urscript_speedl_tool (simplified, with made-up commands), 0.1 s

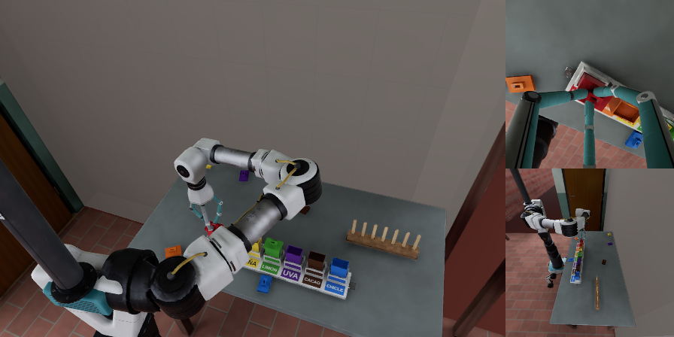R -234 1022 772, 6 100 -4, 93 -7 -36, 10, tips 0 -9 198, 11 6 198, -10 5 199. Base. Camera 1131, -6 70 71, 100 8 0

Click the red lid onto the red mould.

speedl(in_tool([0.000, 0.001, -0.011, 0.00, 0.00, 0.00]), a=5)
rq_move(237)
set_thumb([0.000, 0.000, 0.000])
set_index([0.009, 0.007, -0.002])
set_middle([0.000, 0.000, 0.000])
set_base([0.000, 0.000, 0.00])
